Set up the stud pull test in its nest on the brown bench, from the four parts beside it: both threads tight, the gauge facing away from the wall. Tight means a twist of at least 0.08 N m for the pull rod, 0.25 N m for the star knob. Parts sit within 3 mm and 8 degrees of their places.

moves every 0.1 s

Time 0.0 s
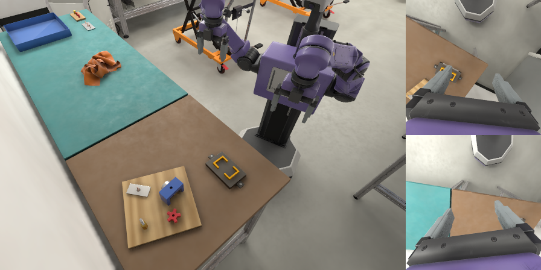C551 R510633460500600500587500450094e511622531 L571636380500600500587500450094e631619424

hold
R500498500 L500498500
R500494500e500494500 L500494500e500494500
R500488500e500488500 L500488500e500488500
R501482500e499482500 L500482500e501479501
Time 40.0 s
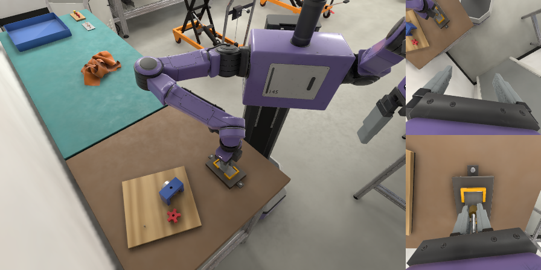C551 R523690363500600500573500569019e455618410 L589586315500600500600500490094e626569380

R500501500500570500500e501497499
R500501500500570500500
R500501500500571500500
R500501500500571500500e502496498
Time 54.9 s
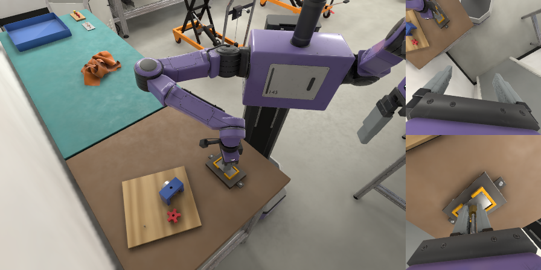C551 R523690363500600500494500600019e455619410 L589586315500600500600500490094e626570380

R500501500500572500500
R500500500500572500500e501496499
R500500500500572500500
R500500500500572500500
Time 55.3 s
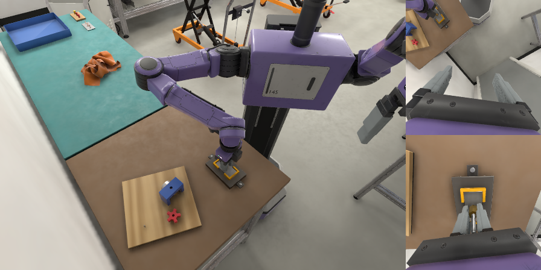C551 R523690363500600500573500568019e455618410 L589586315500600500600500490094e626569380

R500500500500571500500e501495499
R500500500500571500500
R500500500500571500500
R500500500500572500500e501496499
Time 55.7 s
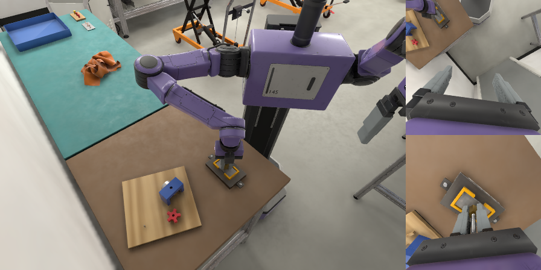C551 R523690363500600500599500488019e456616410 L589586315500600500600500490094e626569380

R500500500500572500500
R500500500500572500500
R500500500500572500500e501494499
R500500500500563500500
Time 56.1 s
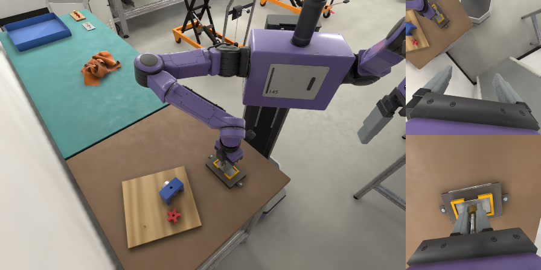C551 R523690363500600500554500416019e456614409 L589586315500600500600500490094e626569380

R500500500500540500500
hold
hold
hold
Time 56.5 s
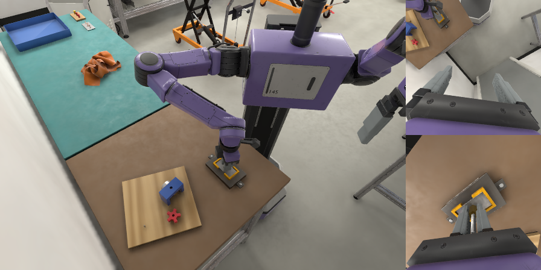C551 R523690363500600500522500402019e456613409 L589586315500600500600500490094e626569380

R500500500500500500514
R500500500500500500508
R500500500500499500500
R500500500500481500500
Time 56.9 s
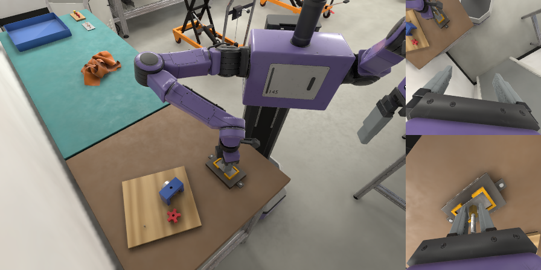C551 R523690363500600500522500402027e456613409 L589586315500600500600500490094e626569380

R500500500500457500500e499506501
R500500500500437500500
R500500500500430500500
R500500500500429500500e500506500
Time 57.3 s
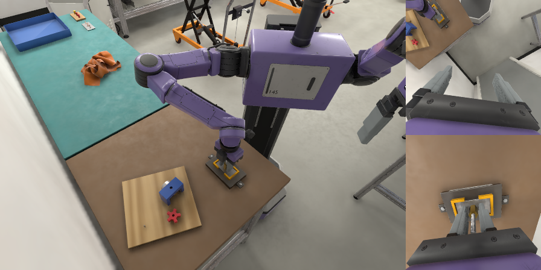C551 R523690363500600500575500434027e456615409 L589586315500600500600500490094e626569380

R500500500500429500500
R500500500500428500500
R500500500500428500500e499506501
R500500500500428500500
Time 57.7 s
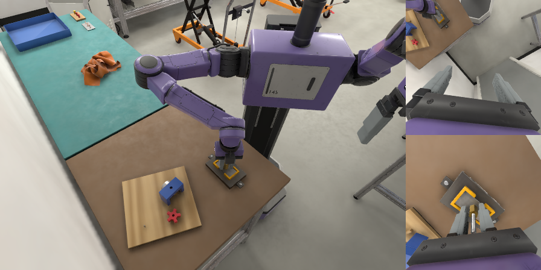C551 R523690363500600500599500515027e456617410 L589586315500600500600500490094e626570380

R500500500500429501500
R500500500500429501500e499506500
R500500500500429500500
R500500501500429500500
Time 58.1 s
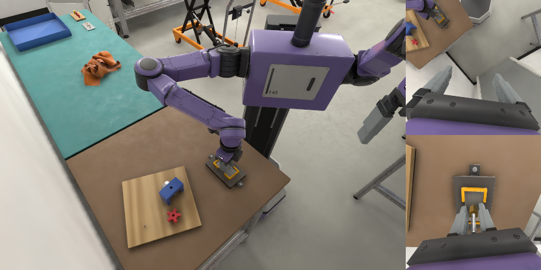C551 R523690363500600500553500585027e455619410 L589586315500600500600500490094e625570379

R500500500500428500500
R500500500500428500500e499505500
R501500500500428500500
R500500500500429500500
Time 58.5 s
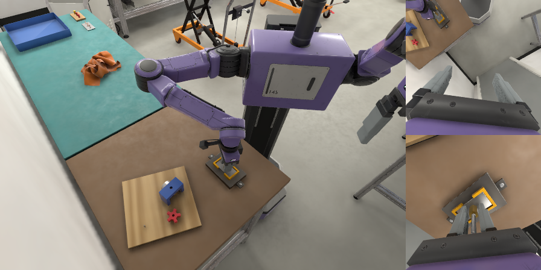C551 R523690363500600500468500595027e455620410 L589586315500600500600500490094e626569380

R500500500500429500500
R500500500500429500500e499506501
R500500500500429500500
R500500500500429500500
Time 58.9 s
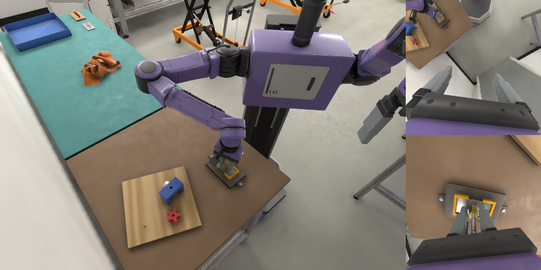C551 R523690363500600500407500537027e455622410 L589586315500600500600500490094e626569380

R500499500500428500500
R500500500500428500500e499505502
R500500500500430500500
R500500500500448500500
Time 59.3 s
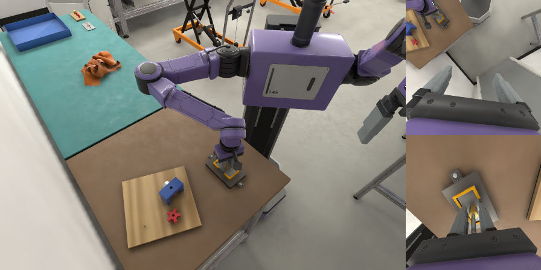C551 R523690363499600500412500453027e455623410 L589586315500600500600500490094e626570380

R500500500500472500500
hold
hold
hold
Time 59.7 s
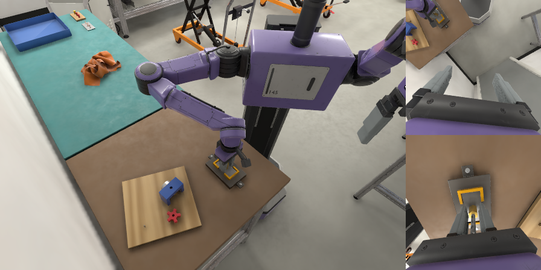C551 R523690363499600500426500432027e455624411 L589586315500600500600500490094e626570379

R500499500500500499473
hold
hold
hold
R500500500500509500500
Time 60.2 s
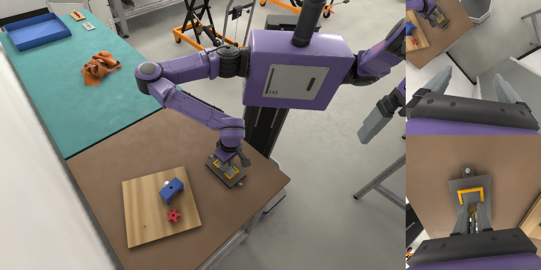C551 R523690363500600500426500432019e455624411 L589586315500600500600500490094e626570380

R501500500500532500500
R501500500500554500500e500498498
R500500500500567500500
R500500500500570500500
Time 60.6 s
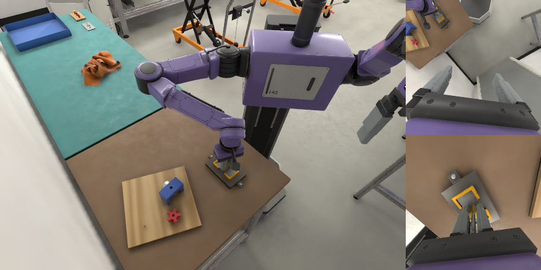C551 R523690363500600500402500478019e455623411 L589586315500600500600500490094e626570380

R500499500500571500500e499497500
R500499500500572500500
R500500500500572500500
R500500500500572500500
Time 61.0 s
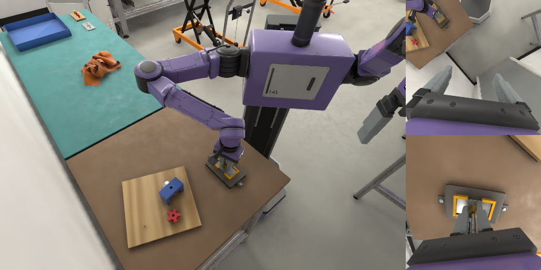C551 R523690363500600500420500561019e455621411 L589586315500600500600500490094e626569380

R500500500500571500500e501497499
R500500500500571500500
R500500500500571500500
R500500500500571500500e500496499
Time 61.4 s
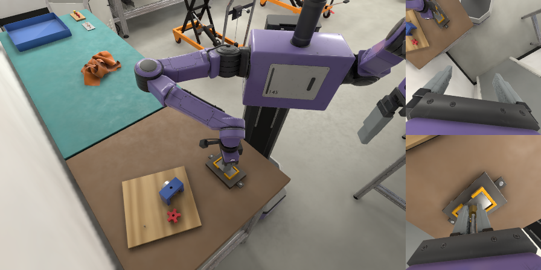C551 R523690363500600500495500600019e455620410 L589586315500600500600500490094e626570380

R500500500500572500500
R500500500500572500500
R500499500500572500500e501496499
R500499500500571500500
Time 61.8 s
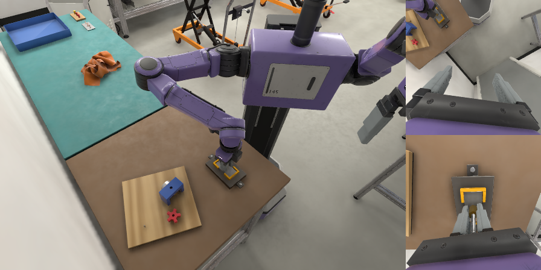C551 R523690363500600500573500568019e455618410 L589586315500600500600500490094e626569380

R500499500500571500500
R500499500500571500500
R500499500500571500500e501496499
R500499500500571500500
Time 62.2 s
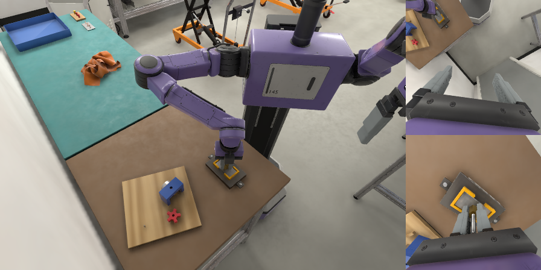C551 R523690363500600500599500488019e456616409 L589586315500600500600500490094e626569380

R500500500500571500500
R500500500500572500500e501495500
R500500500500572500500 Le499503499
R500499500500563500500
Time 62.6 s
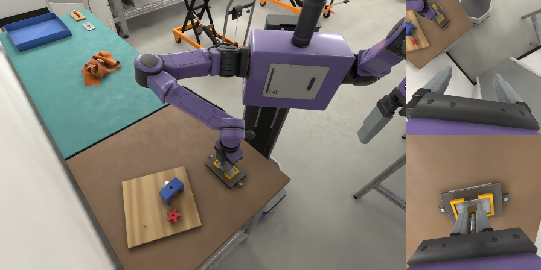C551 R523691363500600500554500416019e456615409 L589586315500600500600500490094e626570379

R500499500500540500500
hold
hold
hold
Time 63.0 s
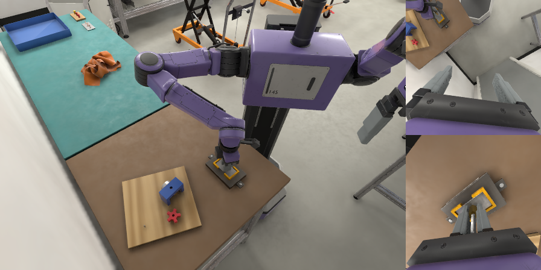C551 R523691363500600500522500403019e456613409 L589586315500600500600500490094e626569380

hold
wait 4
R501499500500500500515
R501499500500500500508
hold
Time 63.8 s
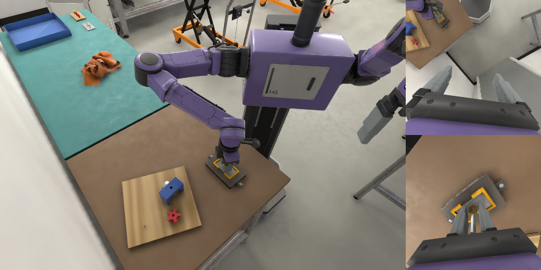C551 R523690363500600500522500403027e456613409 L589586315500600500600500490094e626569380

hold
R500500501500491500500
R500500501500469500500e499505501
R500500500500447500500
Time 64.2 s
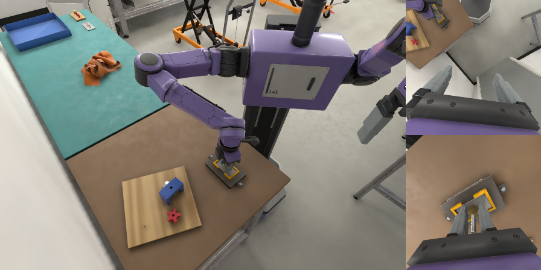C551 R523690363500600500542500409027e456613409 L589586315500600500600500490094e626569380

R500500500500433500500
R500500500500429500500e499507501
R500500500500428500500
R500500500500428500500
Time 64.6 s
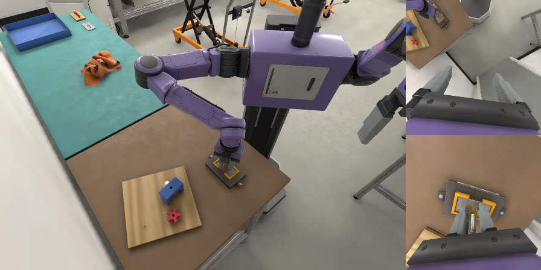C551 R523690363500600500596500472027e456616409 L589586315500600500600500490094e625570379

R500499500500429500500e498506501
R500500500500429500500
R500500501500429500500
R500500500499428500500
